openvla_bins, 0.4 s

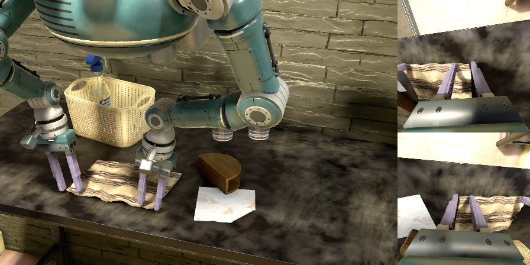R -111 156 1137, -17 84 52, -94 -30 18, 28. L -304 125 1192, 16 91 38, -94 2 35, 36. Camera 682, 1 -89 -45

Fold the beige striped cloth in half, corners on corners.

128 123 124 128 128 128 114 127 122 125 128 128 128 114
